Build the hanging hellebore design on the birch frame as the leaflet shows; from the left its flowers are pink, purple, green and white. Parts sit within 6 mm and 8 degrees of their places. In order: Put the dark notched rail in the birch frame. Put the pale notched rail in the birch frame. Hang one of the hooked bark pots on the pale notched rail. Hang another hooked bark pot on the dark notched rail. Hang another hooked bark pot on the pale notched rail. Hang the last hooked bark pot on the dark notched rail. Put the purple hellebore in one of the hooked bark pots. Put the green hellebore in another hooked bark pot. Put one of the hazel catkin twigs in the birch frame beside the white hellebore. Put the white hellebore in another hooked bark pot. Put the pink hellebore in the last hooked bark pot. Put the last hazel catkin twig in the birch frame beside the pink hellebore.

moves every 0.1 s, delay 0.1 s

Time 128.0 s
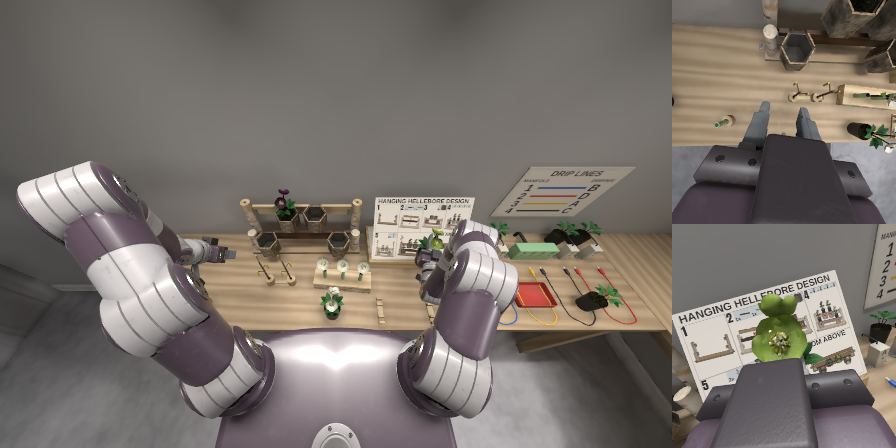C552 R594675382527498596596503473009e581608330 L408664355508587549599500485040e421551305 E500552

R450474513501498500500
R450474513501498500500
R451475513502498500500
R451475513
R451475514501498500500
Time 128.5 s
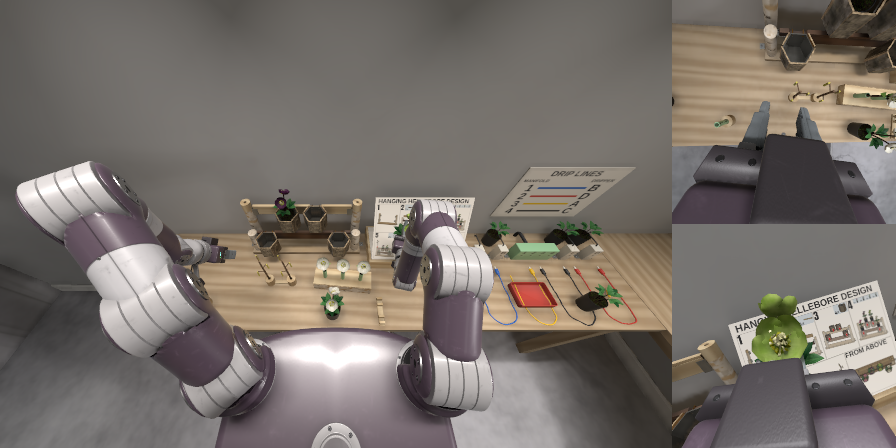C552 R568663389524496597597504476009e554596336 L408664355508587549599500485040e421550305 E500552

R451475514501498500500
R451474514502498500500
R452474514502498500500
R453473514501497500500
R453474514
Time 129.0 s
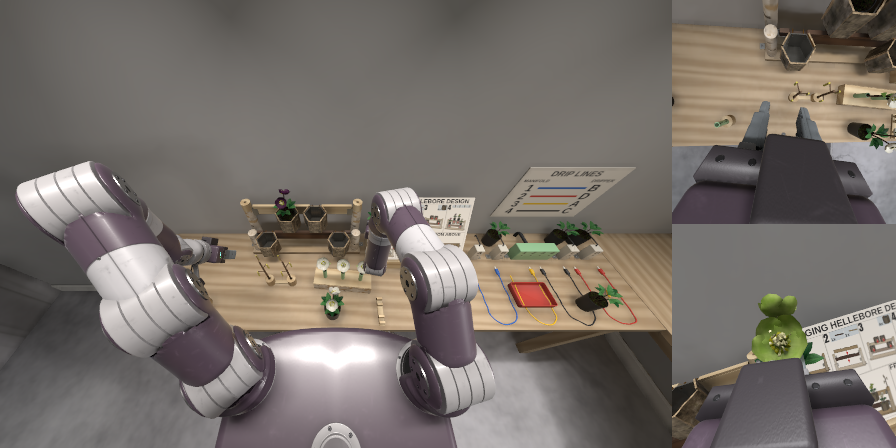C552 R542650397522494597598504479009e532585332 L408664355508587549599500485040e421550305 E500552

R453474514501498500500
R452476514
R451477514501498501500
R450479514
R449481513501498500500
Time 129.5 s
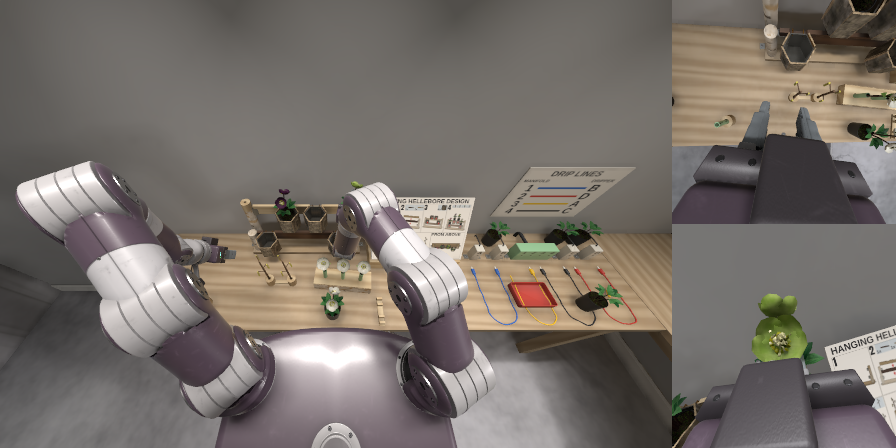C552 R517638405519493598598505481009e517577325 L408664355508587549599500485040e421550305 E500552

R448485512
R448489511501498500500
R450497510
R456504510500498500500
R470510511500498500500
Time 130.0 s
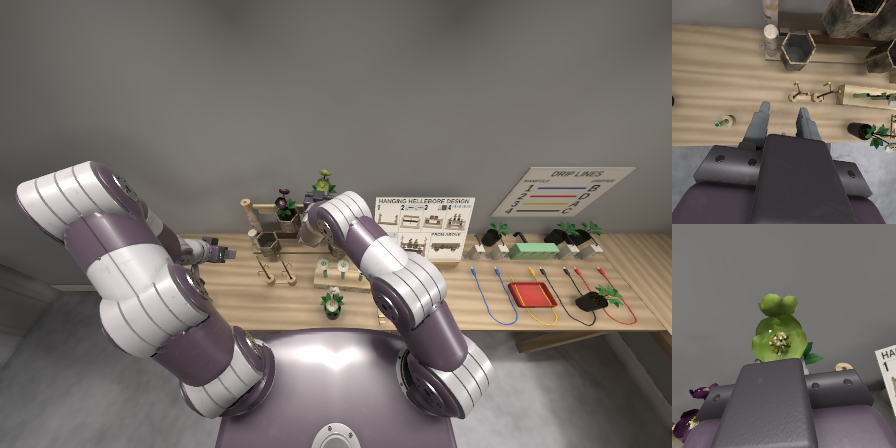C552 R489631412517492598598505483009e505581322 L408664355508587549599500485040e422550305 E500552

R485512511
R497508507
R502503502
hold
hold
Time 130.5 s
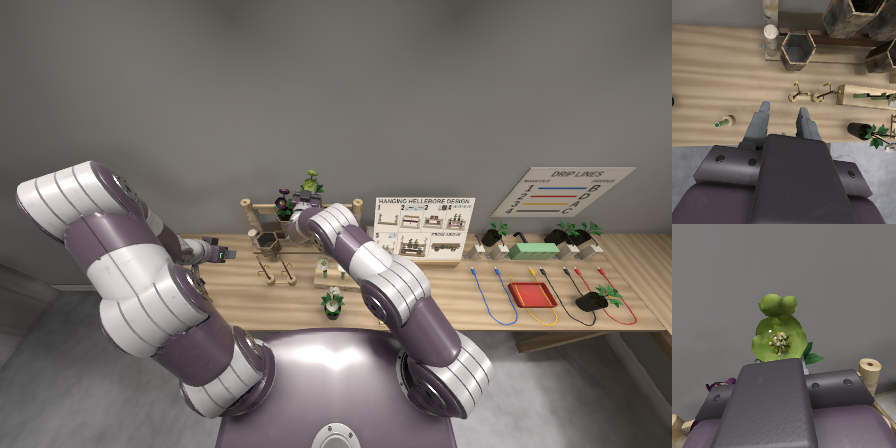C552 R480636416516492598599505485009e501589323 L408664354508587549599500485040e422550304 E500552

hold
hold
hold
R504499499
hold
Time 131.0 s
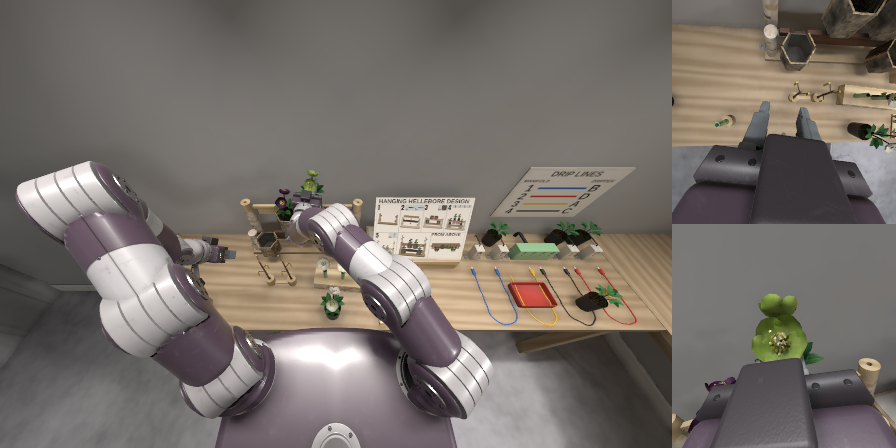C552 R481636416516492598599505485009e501589323 L408664355508587549599500485040e422550304 E500552

R502498499
hold
hold
R501507500500501501500
R500515502
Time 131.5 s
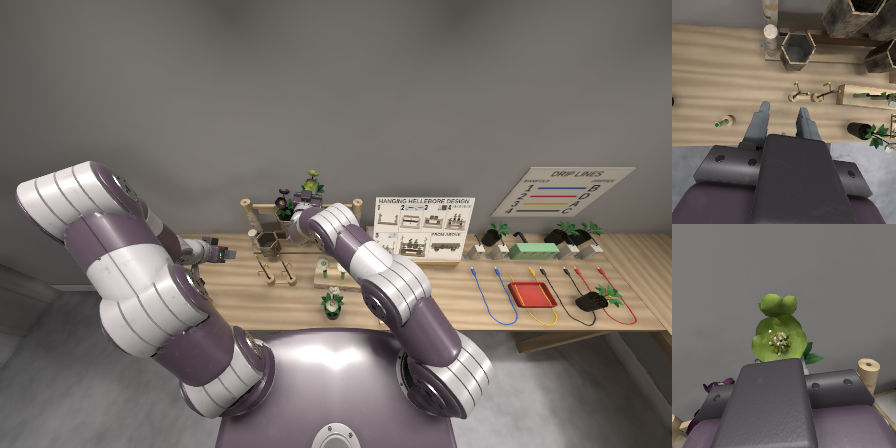C552 R481636417516492598599505485009e501589323 L408664355508587549599500485040e422550304 E500552

R500523502
R501526501
R502528500
R502527500500500500500
R501526500
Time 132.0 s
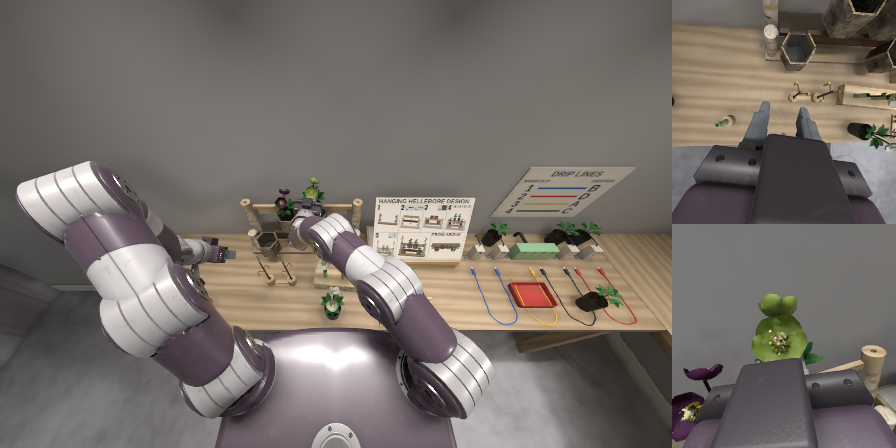C552 R481648418517492598598506483009e500601325 L408664355508587549599500485040e422550304 E500552

R501523500
R501518500
R501512500
R501508499
R501507499
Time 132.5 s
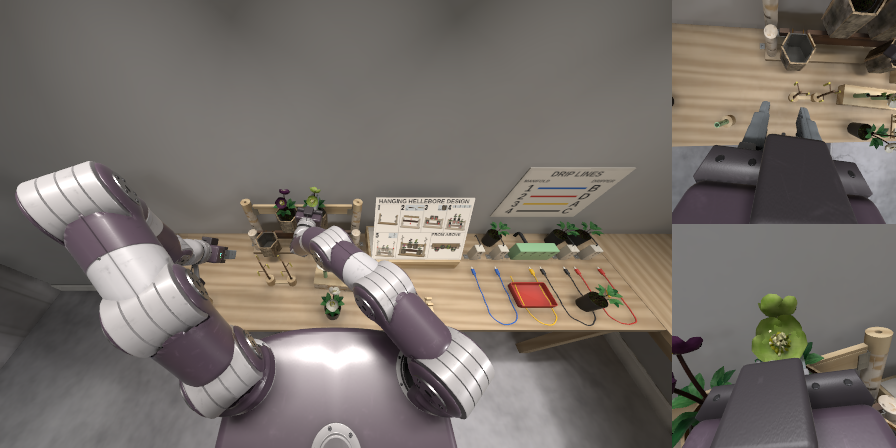C552 R481659419517492598598506483009e500612325 L408664354508587549599500485040e422550304 E500552

hold
hold
hold
R501500499500500500517
hold
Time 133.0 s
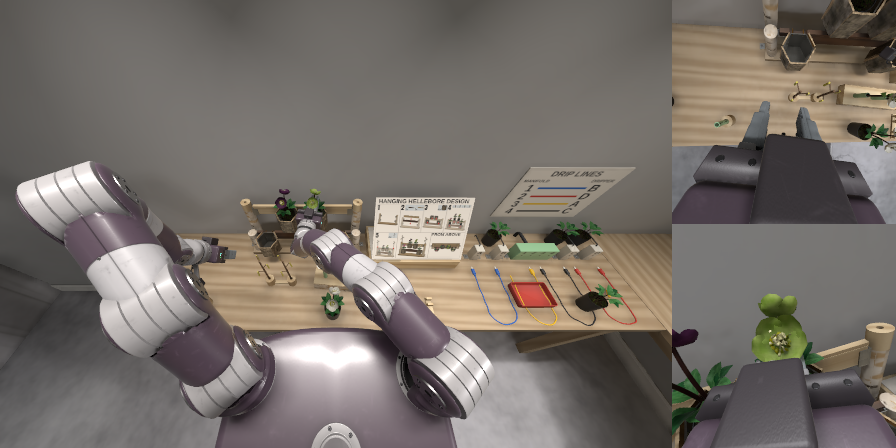C552 R481661419517492598598506483009e500615326 L408664355508587549599500485040e422550305 E500552

hold
hold
R501499492 L496499498
R499500481 L486499498500501500500
R496500471 L473499499500502500500
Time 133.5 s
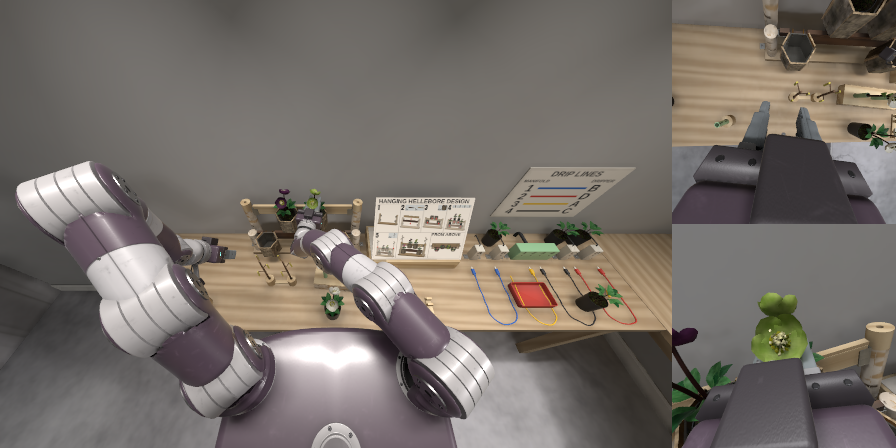C552 R481661418517492598598506483026e500614325 L407664354508587549599500485040e421550304 E500552

R495501466 L462499499500503500500
R494501464 L458499499501503500500
R495501464 L459499499501503501500
R495502467498500500494 L466499499500502501500
R494505472494498500500 L474498499500502501500
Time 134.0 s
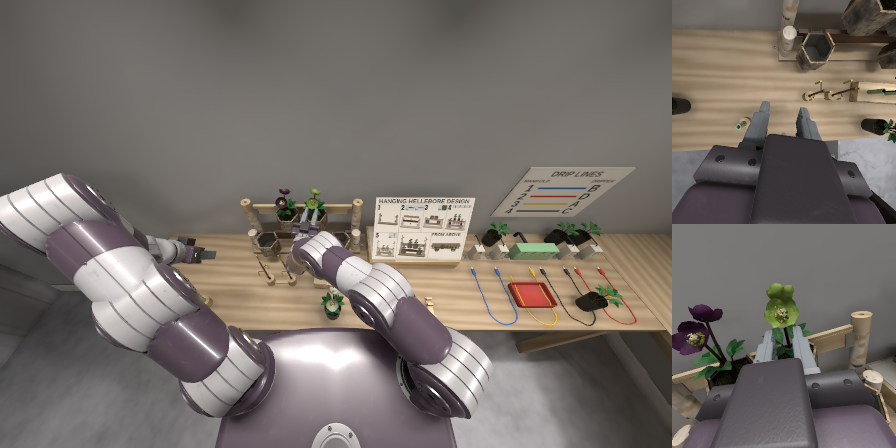C552 R478663402516492598599506484026e494609319 L389664355511586549598499479040e411555303 E500552

R493508479490495500500 L483498499
R492509485487493501500
R492509490484492501500
R492509491484491501500
R493508491484490500500
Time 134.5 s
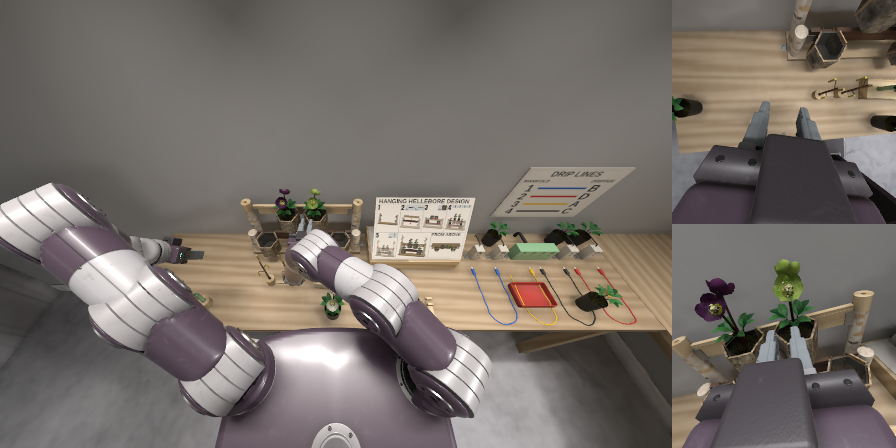C552 R473667392507511599600504493020e492599314 L381664355511586549597500478040e407557302 E500552

R493508491484490500500
R493508492484489501500
R493508491484489501500
R493508491484489500500
R493507491484488500500
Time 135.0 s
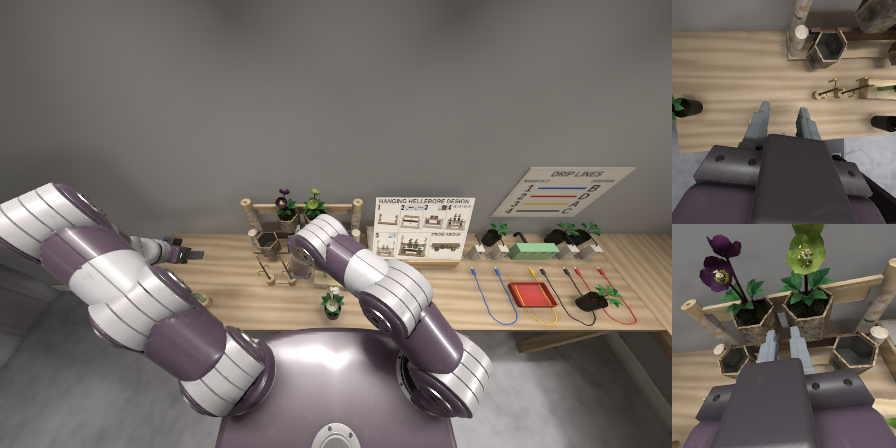C552 R468672388488538592599505511020e496587315 L381664355511586549597500478040e406557302 E500552

R493507490484488500500
R493507489485488499500
R492507489486487499500
R492507489486487499500
R492507488486487498500
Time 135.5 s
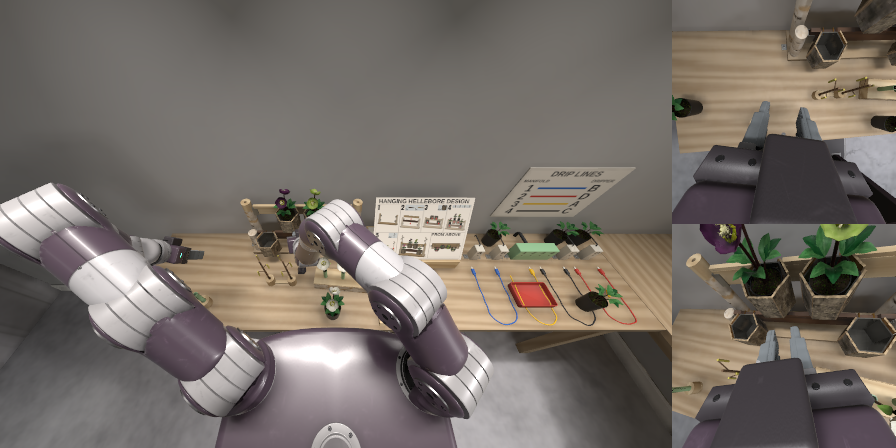C552 R464676384471561574595509530020e502579317 L381664355511586549597500478040e406557302 E500552

R492508488486486497500
R491508487486486496500
R491508485487486496500
R490510483489487493500
R488513482491488490500
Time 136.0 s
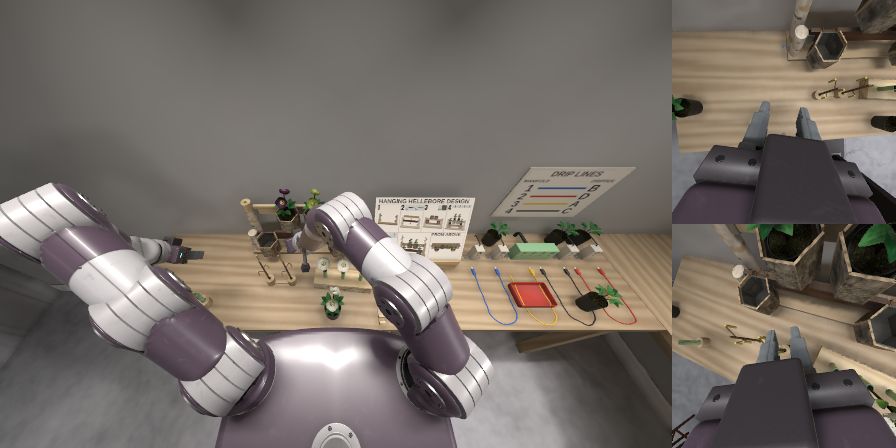C552 R459681377461578549586513549020e506578319 L381664355511586549597500478040e406557302 E500552

R487513483494491489500
R490511485498495490500
R492509486500498492500
R494507487501499493500
R494507487501499492500e492515487 L502498498e500501500
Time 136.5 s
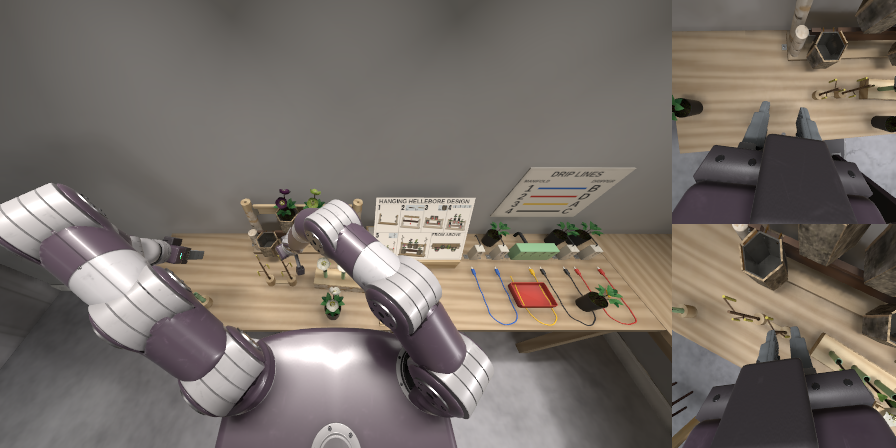C552 R453688370470588536581503559020e501582316 L381664354511586549597500478040e407557302 E500552

R491509486500499493500e488514489
R491509486499499494500e487512492
R494505491e492506497
Re496503499
R501499499500500500500
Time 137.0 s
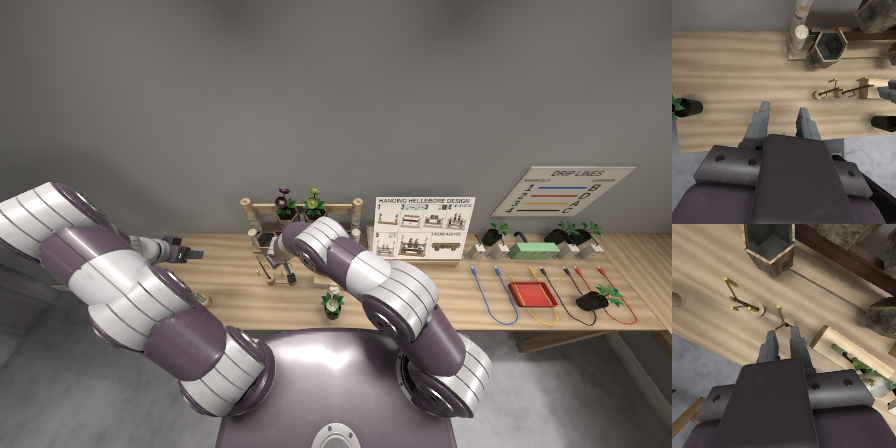C552 R449691364480591536580494560020e496587312 L381664355511586549597500478040e407557302 E500552

hold
hold
hold
hold
L502498499
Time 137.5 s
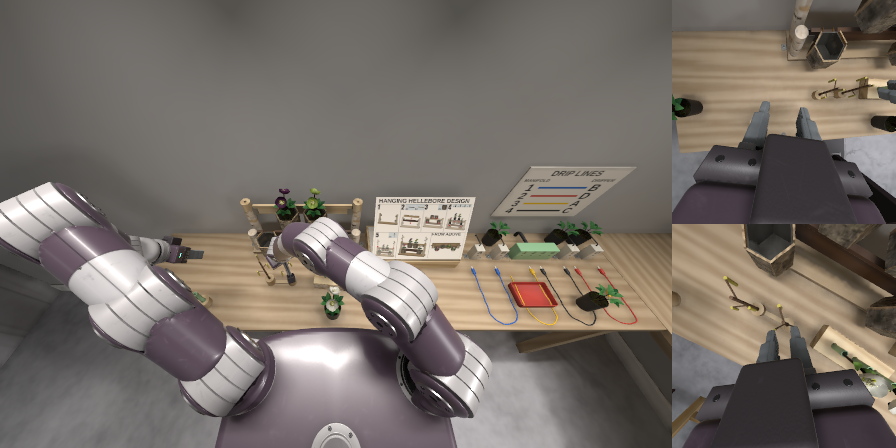C552 R448691364480591536580494560020e496587312 L381664355511586549597500478040e407557302 E500552

R500499499 L503498499
hold
hold
hold
R499508502
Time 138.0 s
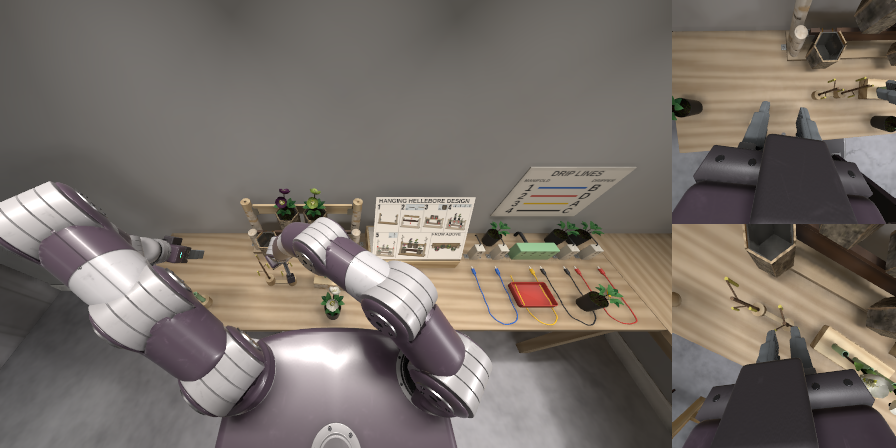C552 R448691364480591536580494560020e496587312 L381663355511586549597500478040e407557302 E500552

R497517505500500501500
R497522507
R496521508
R497518507
R498513505
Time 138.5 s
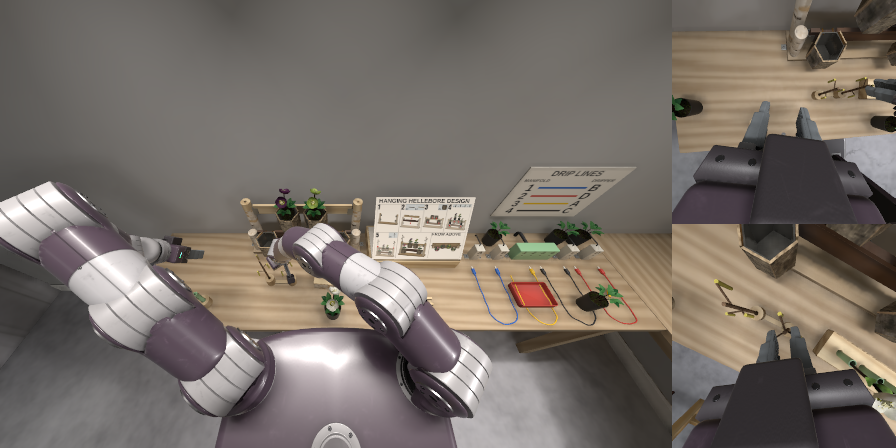C552 R446700367479591535580495560020e494596314 L381663355511586549598500478040e407557302 E500552

R499507502
hold
hold
hold
hold
R501499499500500500480
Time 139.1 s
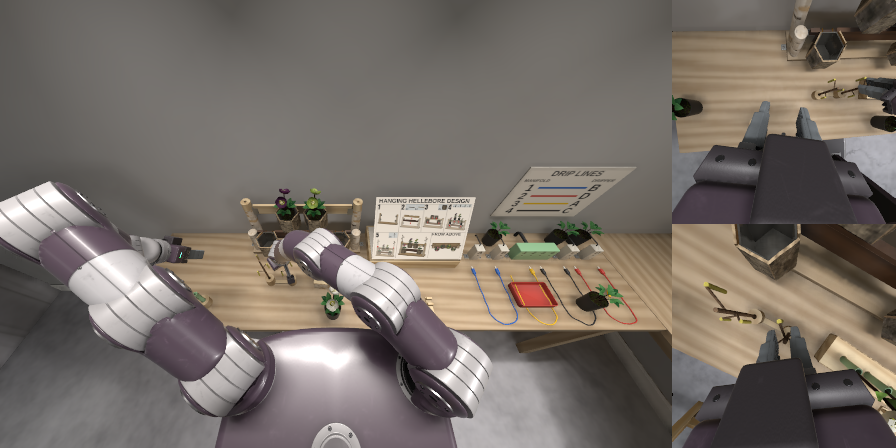C552 R445704369479591536580495560020e494601316 L381663355511586549597500478040e407557302 E500552

hold
hold
hold
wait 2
R501489499 L514504495502502499482
R501480499 L528511491504505497500
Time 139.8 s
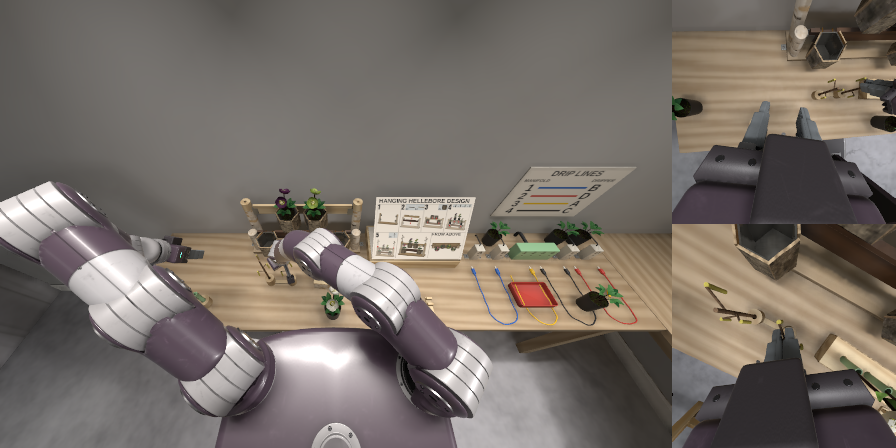C552 R445704369479591536580495560005e494601316 L381663355511586549597500478040e407557302 E500552

R502474498 L541517488506508495500
R503472498 L548521487508511493500
R507467501500501500500 L549522487509513492500
R514464505 L545520488511513492500
R527464510500502500500 L540516489512513492500
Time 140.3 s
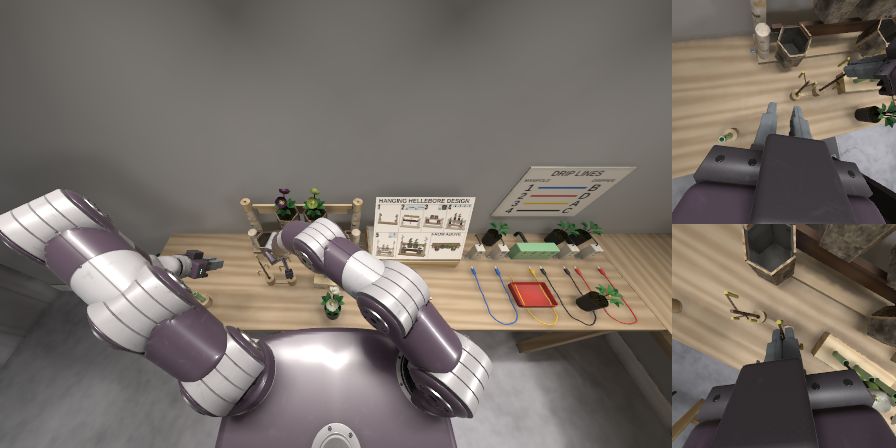C552 R446691369479591536580495560005e495589314 L401673350527579555593495462022e404562303 E500552

R538466515500503500500 L538514489513513492500
R545469515500504500500 L537513489513513492500
R547470514500504500500 L538514488513513491500
R548471512501504500500 L539515487514513491500
R549473511501505500500 L540516486514512492500
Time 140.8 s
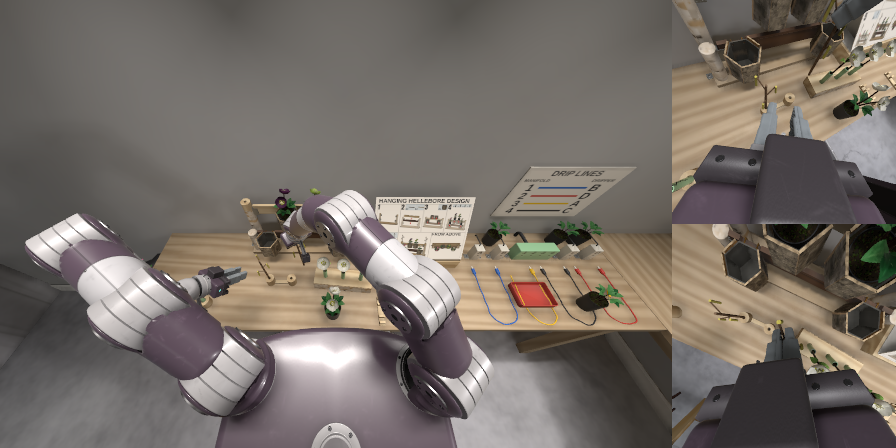C552 R465674376480590537583495556005e508572316 L420681344551560561580493441022e396578305 E500552

R551476509501505501500 L542517485514511493500
R553477507501505501500 L545518483515510492500
R554479504501506501500 L547519482515510492500
R554481502500506501500 L548520481515509492500
R555483499500506501500 L550521480514508493500
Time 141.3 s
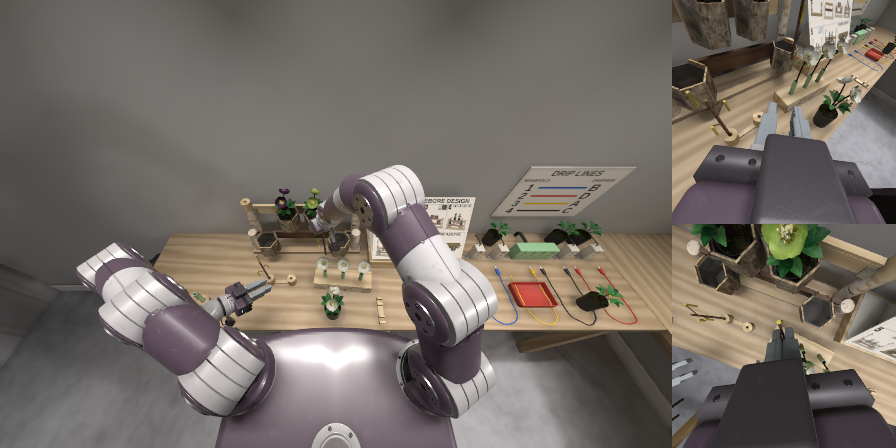C552 R490661380481589541587496549005e523558315 L442691337570535562566501425022e392603307 E500552

R556485497501506501500 L550522479513508494500
R558488494501506501500 L550522479512507494500
R558490491501506501500 L549522479511505494500
R557491487501506501500 L548522480510504495500
R556492483501505500500 L544521481509504496500
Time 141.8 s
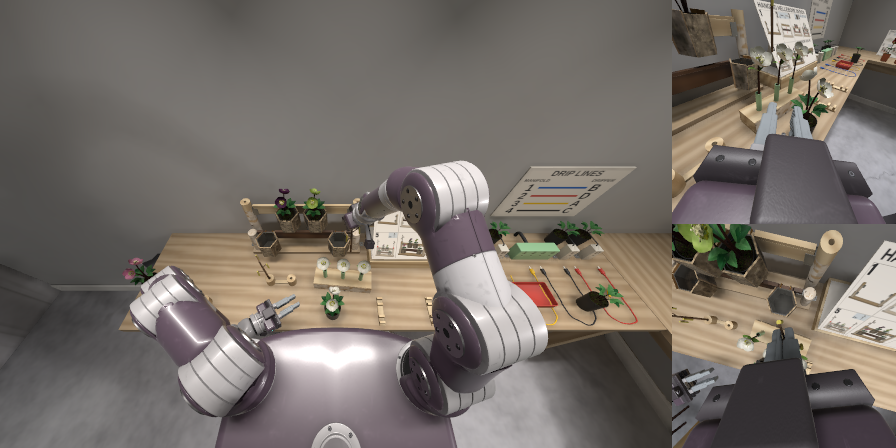C552 R518654378483588545592498539005e539552307 L468703327582511557556512418022e401633309 E500552

R555494480500505500500 L536517484507503497500
R553495478500505501500e521496476 L527512488505502498500
R551495475501505501500e518495477 L514506493e513511502
R550496472501505500500e516494477 L505502497
R546497471500504500500e513492481
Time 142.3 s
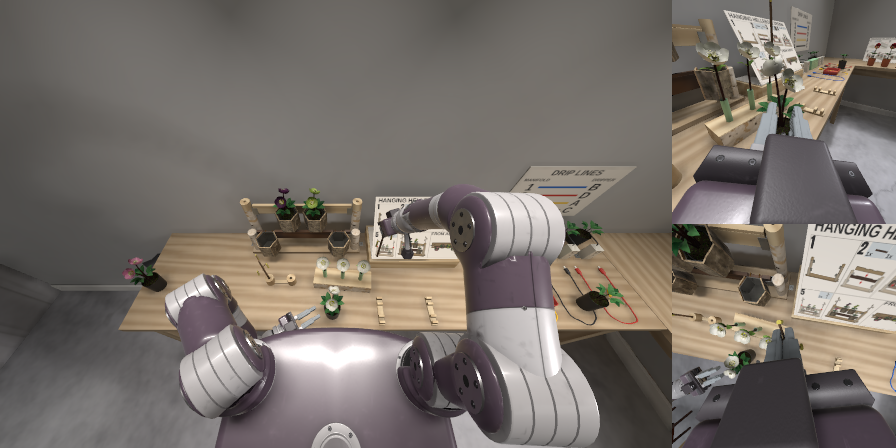C552 R545650369485587548595499532005e551550292 L484711320585500553552519417022e415650312 E500552

R542497471500503500500e512491486
R534498475500503500500e510493489
R525500481e507495493
R514501489e504497499 Le498502502
hold
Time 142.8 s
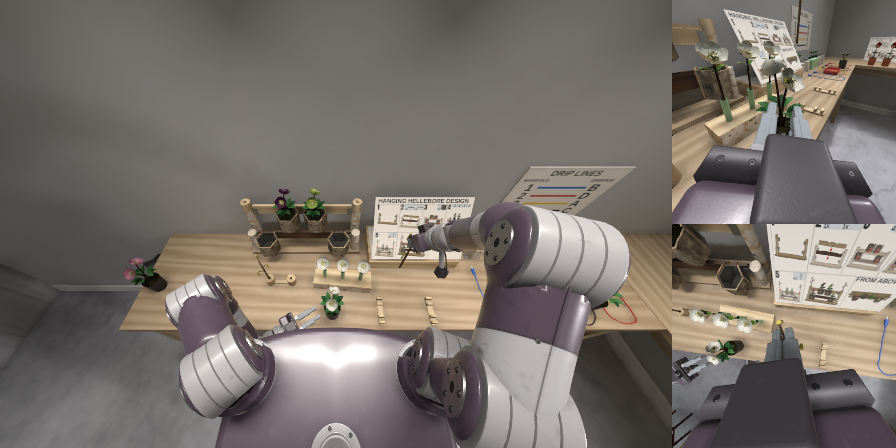C552 R565649356487586549596499527005e556548284 L484712320585500553552519417022e415650312 E500552

hold
hold
hold
hold
L509499504501500500500
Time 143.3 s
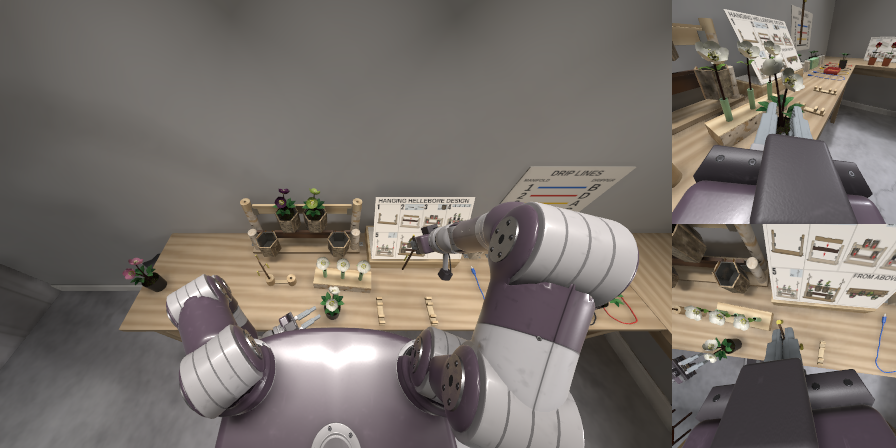C552 R566649355488586549596499527005e556547284 L484711320585500553552519417022e415650312 E500552

L518500508
L522500511
L522500512
L519499511
L515499508
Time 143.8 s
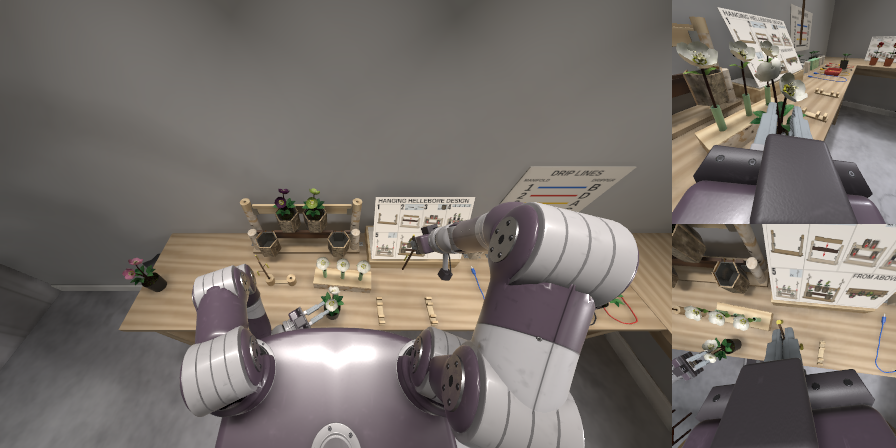C552 R566649355488586549596499526005e556547284 L493711325585500553552519417022e430651322 E500552

L508499504
hold
L500499499
hold
hold
